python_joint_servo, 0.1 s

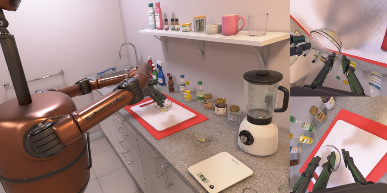R joints 105 15 -81 53 -108 77 103, 732 124 106, 53 -7 -85, -56 -78 -29, 26. L joints 61 59 -46 84 96 -45 -1, 814 233 84, 53 -61 -59, 56 78 -30, 26. Torso joints 372. Camera 133 -1001 702, 37 84 -39, 88 -45 -14
right.servo_j([1.829, 0.258, -1.410, 0.922, -1.878, 1.336, 1.794])
right.gripper.move(0.026)
left.servo_j([1.067, 1.029, -0.806, 1.464, 1.670, -0.792, -0.013])
left.gripper.move(0.026)
torso.move(0.372)

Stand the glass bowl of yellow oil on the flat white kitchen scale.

right.servo_j([1.796, 0.218, -1.426, 0.878, -1.901, 1.297, 1.797])
left.servo_j([1.050, 1.025, -0.823, 1.473, 1.660, -0.762, -0.011])
